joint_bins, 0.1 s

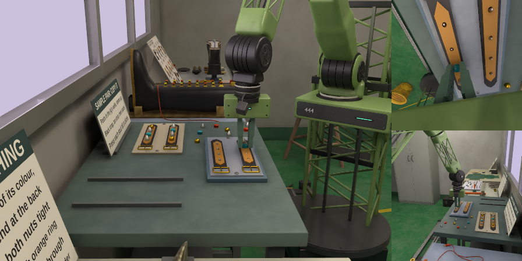R joints -1 38 114 -1 28 -37, 779 16 823, 0 0 -100, 62 -78 0, 14. Torso joints 553. Base. Camera 1618 527 1181, -74 -60 -30, -63 78 0

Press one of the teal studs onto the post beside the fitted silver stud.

128 128 128 128 128 128 0 128 128 128 128
